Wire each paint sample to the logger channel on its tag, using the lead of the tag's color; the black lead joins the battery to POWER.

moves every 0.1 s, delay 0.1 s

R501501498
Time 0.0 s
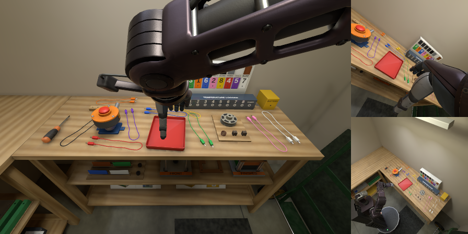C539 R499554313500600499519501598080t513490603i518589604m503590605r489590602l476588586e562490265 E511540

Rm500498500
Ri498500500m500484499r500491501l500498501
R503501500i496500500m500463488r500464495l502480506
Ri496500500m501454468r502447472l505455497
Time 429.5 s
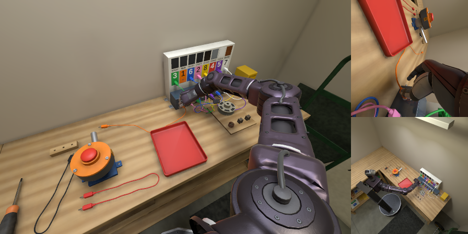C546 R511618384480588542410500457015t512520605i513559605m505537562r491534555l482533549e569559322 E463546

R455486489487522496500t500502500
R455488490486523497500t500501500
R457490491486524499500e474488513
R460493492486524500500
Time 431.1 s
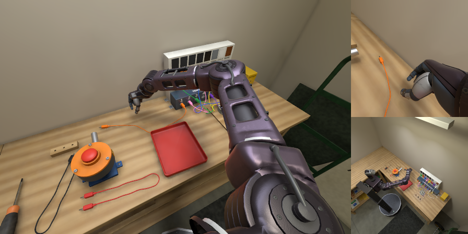C546 R452612370478596480433500575013t513521604i513557605m506536563r491534555l482533550e535550333 E463546

R462516489493524512500
R460518488494524513500e469516498
R462519489495523513500e470524496
R468515491497519511500
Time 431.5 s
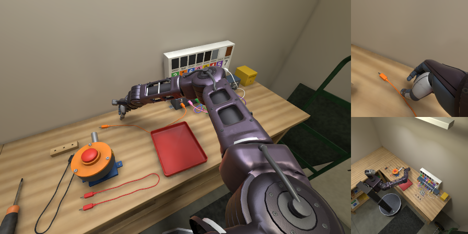C546 R436618366457588482461500592013t513521604i513557605m506536563r491534555l482533550e524554333 E463546

R477511493498514509500
R487506496499509505500
R495502498
hold
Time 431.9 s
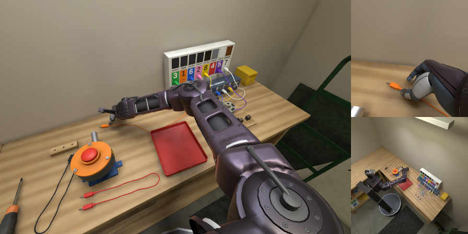C546 R426623364443582489481501598013t513521604i513557605m506536563r491534555l482533550e517564331 E463546

hold
hold
R494505497500500501500
R488512496
R486514495
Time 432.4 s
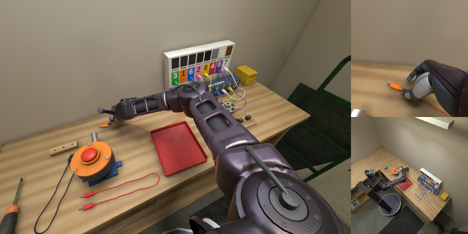C546 R425623364443581489482500598013t513521604i513557605m506536563r491534555l482533550e516565330 E463546

R487512496501500501500
R490510496
R492508497
R495505498
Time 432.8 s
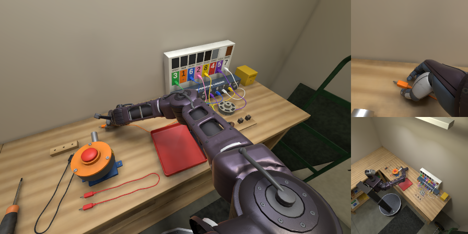C546 R420629362442581490482500598013t513521604i513557605m506536563r491534555l482533550e510569328 E463546

hold
hold
Rt499505500i500495500
hold
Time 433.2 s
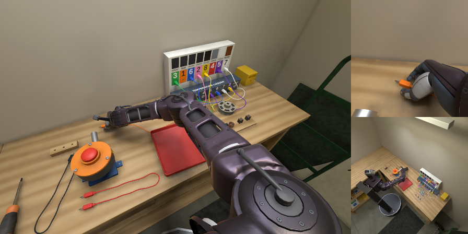C546 R418630362442580490482500598012t513521605i513557605m506536563r491534555l482533550e509571327 E463546

Rt499505500i500495500
Rt499505500i500494500
Rt499505500i501494500
Rt499506500i501494500
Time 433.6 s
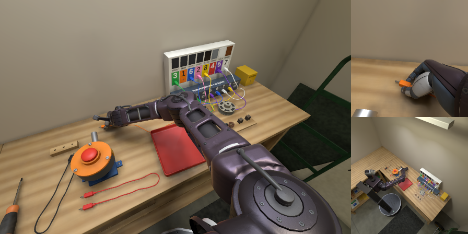C546 R418630362441580490482500598004t514526605i513551606m506537563r491534555l482533550e509571327 E463546

Rt499504499i501496499
Rt499508497i501492497m500500498r500500499l500500499
Rt500512495i502488495m500500497r500500497l501500498
Rt500514495i502488495
Rm500500497r500500498l501501498
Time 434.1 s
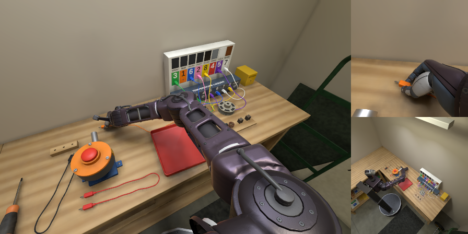C546 R418630362442580490482500598002t514527605i513548605m506537561r491534554l482533549e509571327 E463546

R500500499i502488496r500500498l501500498
Rm500500497r500500498l500500498
hold
Rm500500497r500500498l500500498
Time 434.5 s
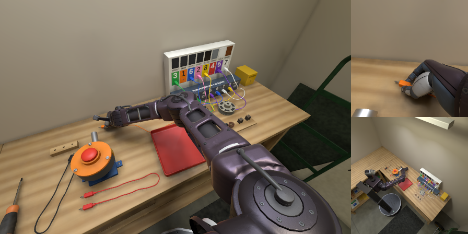C546 R418630362442580490482500598002t514528604i514548606m506537558r492533551l483533546e509571327 E463546

hold
R501492499t501519493i503483492m500500498r500501498l500501498
R503478499500501500500t501520492i503481491m500500498r500501498e507483506
R511465498498504500500t501515495i501486494
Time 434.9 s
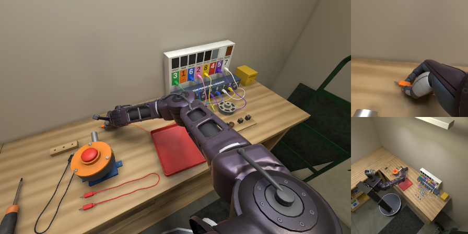C546 R419628362442581490482500598001t513528604i515548606m506537555r492534549l482534544e509570327 E463546

R524459496497508499500t502510497i499491497m500501498r500501499l500501499
R534457496495511499500t503511497
R538457496494513499500t503513496i502488496r500501499e535472509
R539458496494514500500t502514495i503485494e535472506
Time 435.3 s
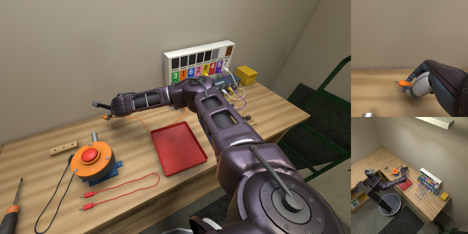C546 R429612362441581493495505600002t514528604i513549606m506538552r492535548l482535543e519560332 E463546

R540459496494514500500t501516494i503483493r500501499
R542461499494515500500t502518493i503482492
R546467504493517501500t502520492i503480491
R549476510492518501500
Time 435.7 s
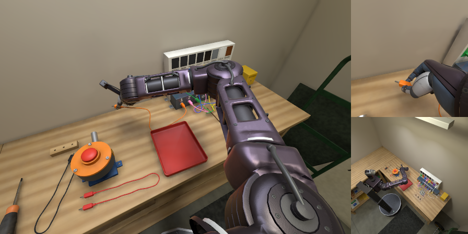C546 R446596362440580499516513598002t514529604i513549606m506538552r492536547l482535543e534550333 E463546

R551486516492519502500e537491494
R551493520492520502500
R551497522492520503500t503516494i501483492
R551499523493520503500t503518493i501481491
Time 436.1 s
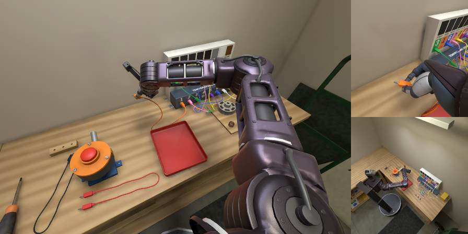C546 R467590369438578507541525588001t513529604i516549606m506538552r492536547l482535543e549546331 E463546

R552500524493520504500t503512496i499486494
R551500524494520504500t503509498i498490497e528499489
R550501524494519505500i500491497
R548502526495519505500
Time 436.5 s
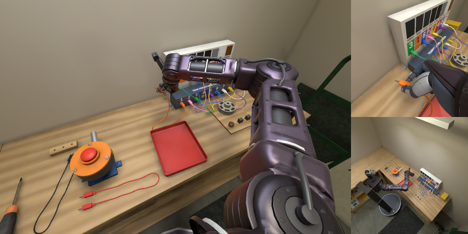C546 R488590380437575517562536570002t515528605i513549606m506538552r492536547l482535543e561547327 E463546

R547504530495518505500t500510497
R546506532496516504500
R544508534497515504500
R537510533498513504500
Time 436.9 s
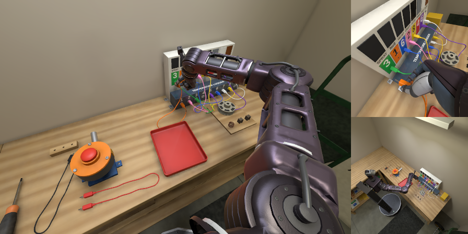C546 R508592393437572528574545550002t515528605i513549606m506538552r492536547l482535543e568548323 E463546

R527512532498511504500i502489496
R515514526499507502500t500512496i502487495
R503515519t500514495i502485494e485502508
R496512511t500516494i503484494
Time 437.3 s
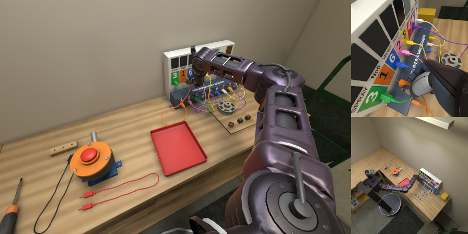C546 R518598406437570534577550539002t515528605i513549606m506538552r492536547l482535543e566551325 E463546

Rt500518493i503482493
R498501500t500516494i503484493
Rt499509497i500489496
Rt501508497
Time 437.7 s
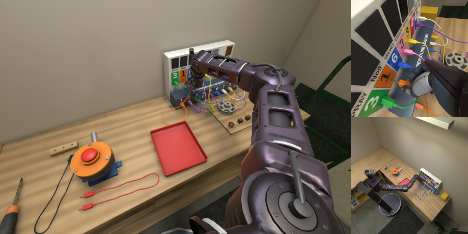C546 R517601408438570534577550539002t514529605i515549606m506538552r492536547l482535543e563551326 E463546

Ri501490496
Ri502491497
Rt501510497
hold
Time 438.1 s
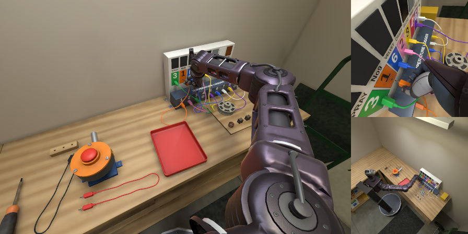C546 R517601408438570534578550539003t514528604i514549606m506538552r492536547l482535543e562551326 E463546

hold
R499500500
R498500502
R498500503
